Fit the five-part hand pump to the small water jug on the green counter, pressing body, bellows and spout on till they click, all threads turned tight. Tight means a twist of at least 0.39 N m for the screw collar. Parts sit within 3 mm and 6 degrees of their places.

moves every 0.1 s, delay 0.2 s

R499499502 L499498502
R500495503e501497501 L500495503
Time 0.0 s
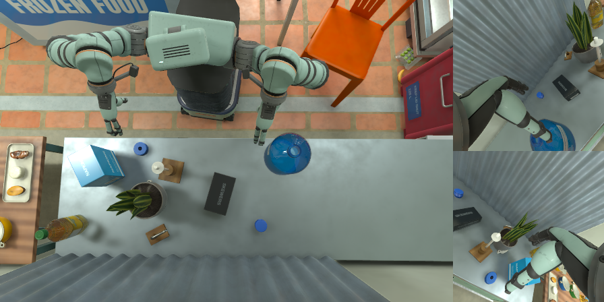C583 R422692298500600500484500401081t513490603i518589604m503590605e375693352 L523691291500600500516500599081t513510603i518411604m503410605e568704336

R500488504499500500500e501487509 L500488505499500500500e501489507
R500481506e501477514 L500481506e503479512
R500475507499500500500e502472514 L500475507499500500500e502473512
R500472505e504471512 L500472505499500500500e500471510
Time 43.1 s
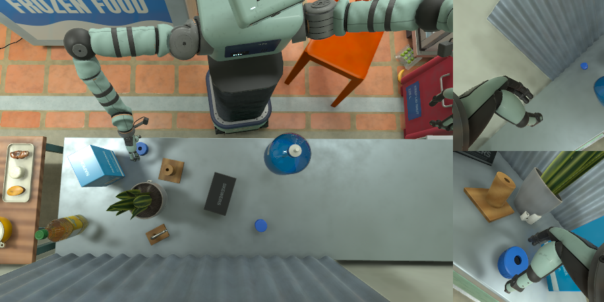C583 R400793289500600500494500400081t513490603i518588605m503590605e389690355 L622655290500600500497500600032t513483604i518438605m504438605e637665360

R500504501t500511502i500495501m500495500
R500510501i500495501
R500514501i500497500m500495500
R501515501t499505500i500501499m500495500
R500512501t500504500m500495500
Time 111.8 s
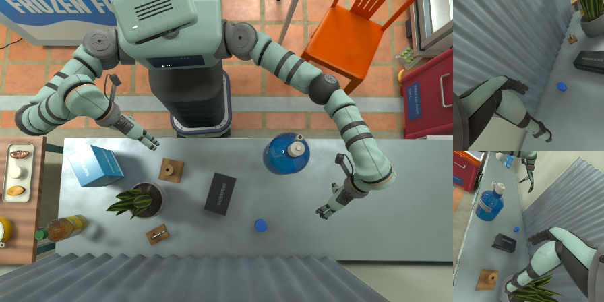C583 R435688284500600500575500433081t513490603i518589604m504590605e357687296 L572713236500600500551500586081t512509604i518412604m504411606e568697319

B504443490
B503448491
B503455492
B503461493
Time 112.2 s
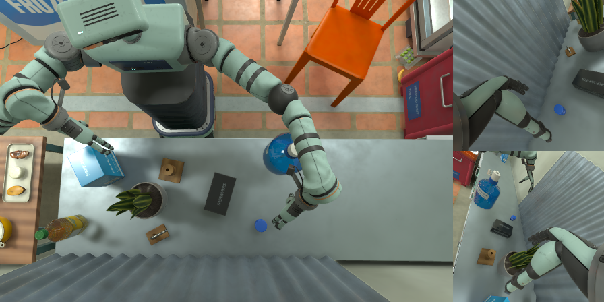C583 R403688282500600500572500431081t513490603i518589604m504590605e326687297 L539713228500600500554500584081t512509604i518412604m504411606e538697312

B502469494
B501477496
B501486497
B501494499
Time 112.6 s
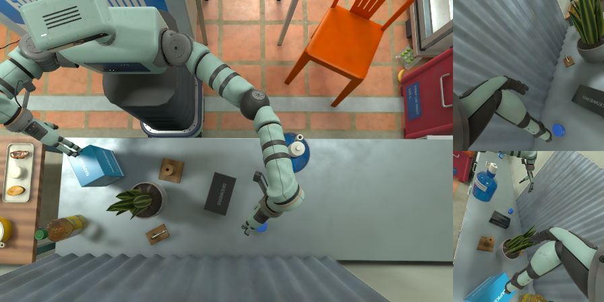C583 R383688281501600500571500429081t513490603i518589604m504590605e307687297 L517713225500600500556500583081t512509604i518412604m504411606e519697308

hold
hold
hold
hold
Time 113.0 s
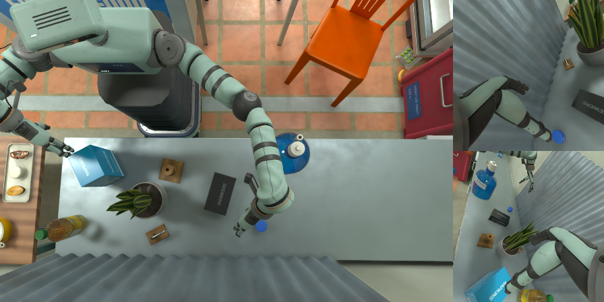C583 R379688281500600500570500429081t513490603i518589604m504590605e303687298 L513713224500600500557500583081t512509604i518412604m504411606e515697308

hold
R498501501e496500502 L498500501
R500508500e491496508 L499508500e498514493
R500516499501500500500e488498510 L499517500501500500500e500525492
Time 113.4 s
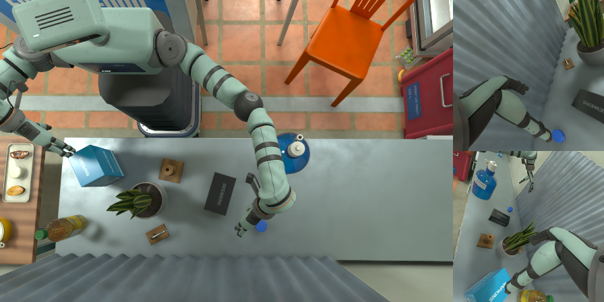C583 R380688281500600500570500429081t513490603i518589604m504590605e303687298 L514713224500600500557500582081t512509604i518412604m504411606e515697307

R499521498e489505507 L499524500e503532493
R498526498e491512504 L499528499e505535494
R499523500e494514501 L499523500e505531494
R499518502e497515498 L499517502500500500500e504527495
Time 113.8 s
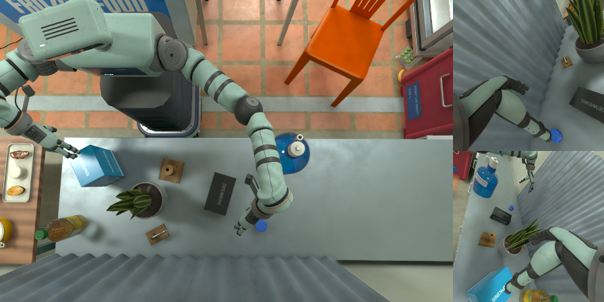C583 R380696280500600502570501429081t513490603i518589604m504590605e298687301 L514721223500600501557499582081t512509604i518412604m504411606e516707306

R499518503e498516497 L499517503e504526495
R499517503e498517497 L499516503e504526495
R499516503e499517496 L499515503e504526495
R499513503e500516496 L499512503e503524495
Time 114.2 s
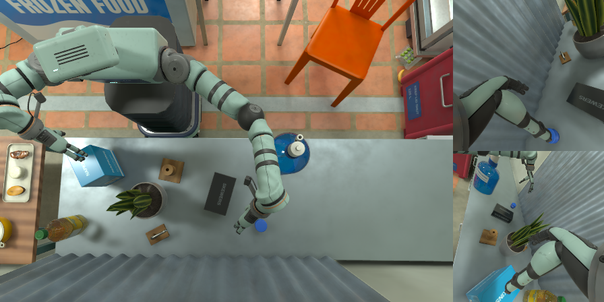C583 R380706280500600501570501429081t513490603i518589604m504590605e296693301 L514732223500600501556499583081t512509604i518412604m504411606e519720305

R499506504499500500500e501511498 L499504503499500500500e502518495
R499499505e500503501 L499496504e500508497
L499494504
R499497503
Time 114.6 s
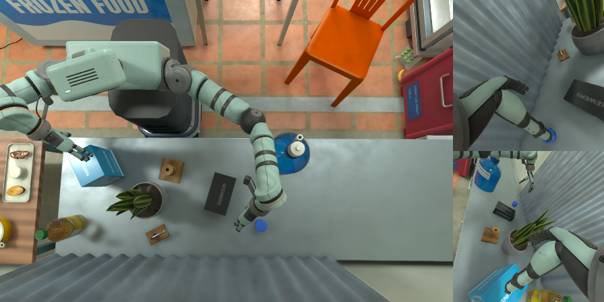C583 R380713280500600501570501429081t513490603i518589604m504590605e295699301 L514738223500600500556500583081t512509604i518412604m504411606e521730304

L499501502500500500500
hold
L501501498500498500500
L503502496500493500500
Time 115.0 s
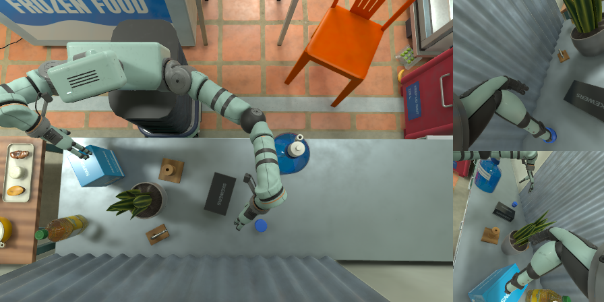C583 R380711282500600500570500429081t513490603i518589604m504590605e296698301 L514736224500600500556500583081t512509604i518412604m504411606e522730304

L506506494500487500500
L510514491500480500500
L513522488500475500500
L513527487500473500500
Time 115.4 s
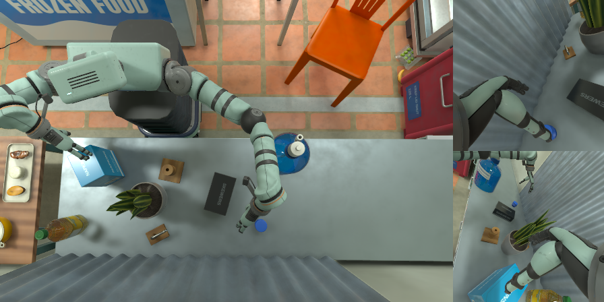C583 R380712281500600500570500429081t513490603i518589604m504590605e296698301 L515738222500600500547500588081t512509604i518412604m504411606e522730304

L512529488499472499500
L512529488499471499500
L512529489500471500500
L512530489500471500500
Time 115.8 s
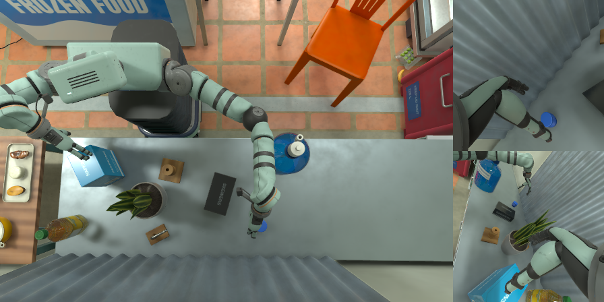C583 R380712281500600500570500429081t513490603i518589604m504590605e296698301 L521750216500600500508500600081t512509604i518412604m504411606e524734307

L511531489500471499500
L510531490500471499500
L509531491499471499500
L509531491499471499500
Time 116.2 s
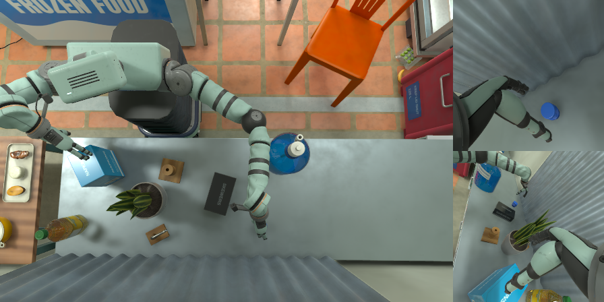C583 R380712281500600500570500429081t513490603i518589604m504590605e296698301 L527762211499600501469499595081t512509604i518412604m504411606e523738305

L509530492500472500500
L507527494500473500500
L504523495500477499500
L503518497500483499500
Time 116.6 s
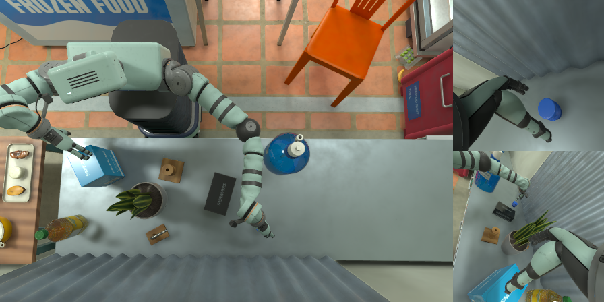C583 R380712281500600500570500429081t513490603i518589604m504590605e296698301 L532779206499600500428499569081t512509604i518412604m504411606e517743297

L502511499500490499500
L500504500500496499500
hold
L499498502500500500500
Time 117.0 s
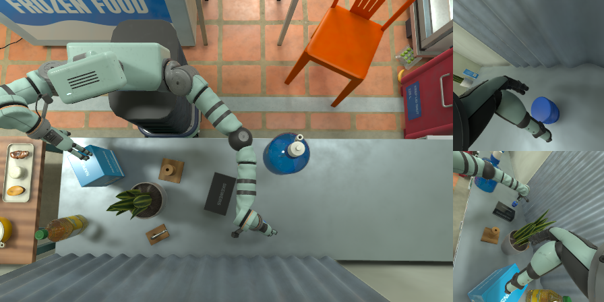C583 R380712281500600501570500429081t513490603i518589604m504590605e296698301 L534788204500600500412500547081t512509604i518412604m504411606e511747291

hold
L499500502t500493501i500507501m500504500
L499506501t500492501i500508501
L499511501m500504500
L500514501t500496500i500505500m500504500
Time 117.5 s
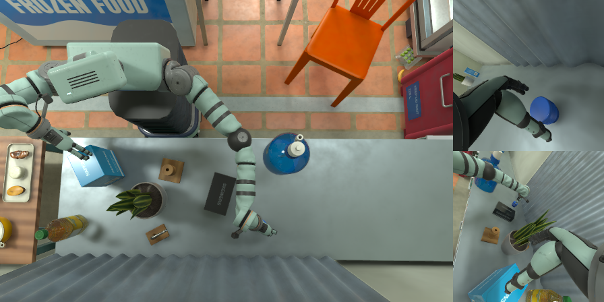C583 R380712281500600500570500429081t513490603i518589604m504590605e296698301 L534788204500600500412500547081t512509604i518412605m504411606e510747291

L499515502t500496500i500504500m500504500
L498512502t500496500i500504500m500504500
L499507502t500496500i500505500m500504500
Lt500496500m500504500
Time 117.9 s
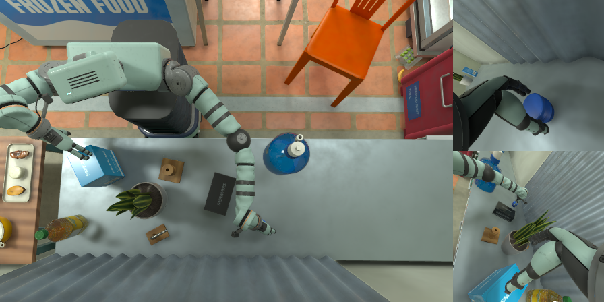C583 R380712281500600501570500429081t513490603i518589604m504590605e296698301 L534795203500600500412500547068t513500605i518422605m504417605e510750290

Lt500496500i500504500m500505500
L499498501t500496500i500505500m500505500
Lt500496500i500505500m500505500
Lt500496500i500505500m500505500
